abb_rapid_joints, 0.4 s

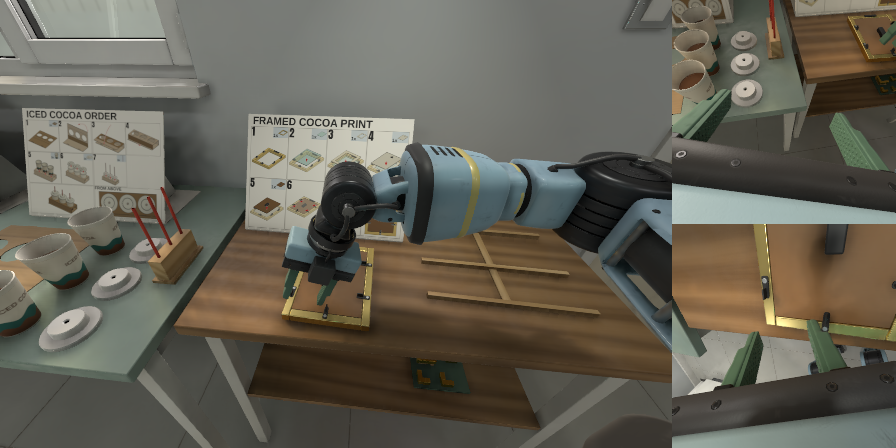R joints 130 36 -94 104 -85 68 86, 536 -84 64, 10 33 -94, -30 -89 -34, 50. L joints 42 65 23 133 -93 73 -9, 472 328 199, 68 -48 -56, -67 -72 -18, 110. Torso joints 274. Base. Camera 235 -31 430, 76 -28 -58, -35 -94 0
T_ROB_R: MoveAbsJ [130.0,36.1,-94.4,104.2,-85.0,67.6,85.8], vmax, fine, tool0;
T_ROB_R: g_MoveTo 49.9;
T_ROB_L: MoveAbsJ [41.8,65.0,23.2,133.3,-93.1,72.7,-9.3], vmax, fine, tool0;
T_ROB_L: g_MoveTo 110.0;
Set_torso [273.7];
Set_base [0.0,0.0,0.0];

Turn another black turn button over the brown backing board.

T_ROB_R: MoveAbsJ [128.5,25.0,-93.4,89.5,-84.2,68.2,82.2], vmax, fine, tool0;
T_ROB_L: MoveAbsJ [41.7,64.9,23.2,133.3,-93.1,72.7,-9.3], vmax, fine, tool0;
Set_base [-0.1,-0.1,0.0];
